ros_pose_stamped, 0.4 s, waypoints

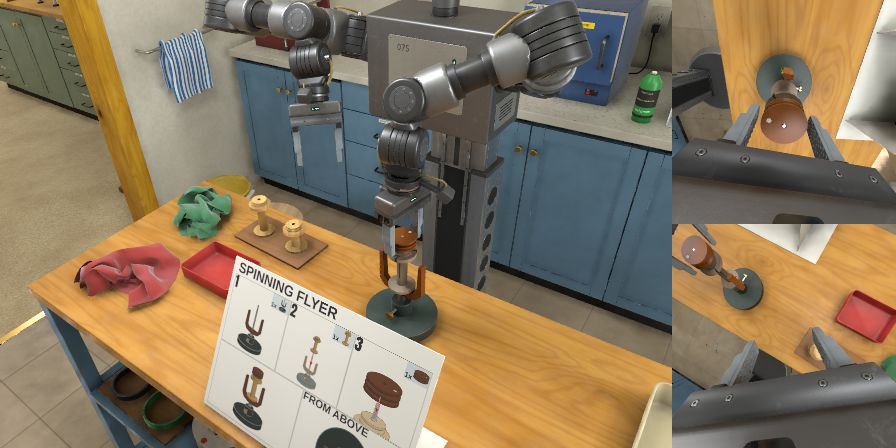R 477 -54 1160, 31 29 -91, 69 -72 0, 76. L 531 200 1078, 0 0 -100, 99 -13 0, 66. Camera 1250 666 1736, -61 -54 -58, -63 77 -6
right_pose: {position: {x: 0.4775, y: -0.0537, z: 1.1596}, orientation: {x: -0.906, y: -0.362, z: -0.202, w: 0.081}}
right_gripper: {position: 0.0760}
left_pose: {position: {x: 0.5315, y: 0.2000, z: 1.0780}, orientation: {x: -0.750, y: -0.661, z: -0.001, w: 0.000}}
left_gripper: {position: 0.0663}

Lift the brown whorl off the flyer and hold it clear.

right_pose: {position: {x: 0.4779, y: -0.0536, z: 1.1589}, orientation: {x: -0.906, y: -0.363, z: -0.203, w: 0.082}}
left_pose: {position: {x: 0.5314, y: 0.2005, z: 1.0780}, orientation: {x: -0.918, y: -0.396, z: -0.001, w: 0.000}}
left_gripper: {position: 0.0263}
